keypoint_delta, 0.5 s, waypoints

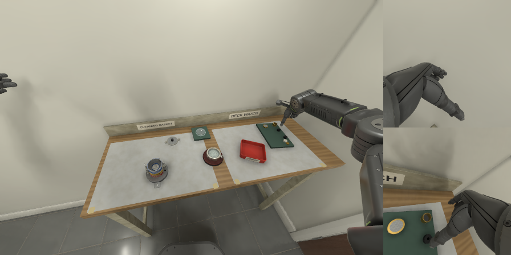R 508 455 538, 0 100 0, 62 0 79, 60, tips 13 -10 103, 13 87 104, 5 37 62, -8 34 57, -18 32 52. L -515 152 347, 55 22 81, 83 -3 -56, 81, tips 13 10 103, 18 -89 104, 3 -90 105, -11 -90 102, -24 -88 86. Base. Camera 519, 0 69 72, 100 0 0

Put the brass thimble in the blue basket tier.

R495502502515501519484501479t500520501i500487501m500500500r500500500l501500498 L500500500500500500500500500 B500500500
